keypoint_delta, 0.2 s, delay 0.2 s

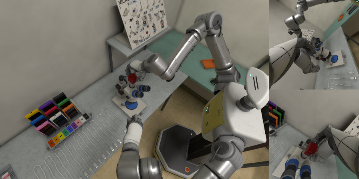R 33 629 504, -4 100 5, -69 -6 72, 41, tips 14 21 134, 26 78 135, 7 78 135, -11 46 60. L 28 656 216, -21 84 51, -36 41 -84, 48, tips 13 -19 134, 25 -83 135, 7 -83 135, -11 -44 71. Base. Camera 995, 6 83 55, 100 -7 0

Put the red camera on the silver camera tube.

R499499498484500486523499521t500499500i500501500m500501500r500500500 L500500500501498504498502496t500501500i500500500m500501500r500500500 B500500500
